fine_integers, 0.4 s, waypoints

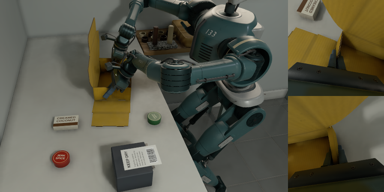R 492 -185 24, 40 -4 -92, -16 -99 -2, 15. L 536 30 29, 61 -2 -79, -3 -100 1, 3. Base. Camera 585 905 718, -19 -76 -62, -98 22 3
49220,-18525,2390,30567,-2517,6404,1488,53573,3034,2853,29574,-419,10137,278,0,0,0

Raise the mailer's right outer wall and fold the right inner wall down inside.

49250,-18483,2363,30734,-2444,6503,0,53541,3218,2136,29568,-362,10256,352,0,0,0
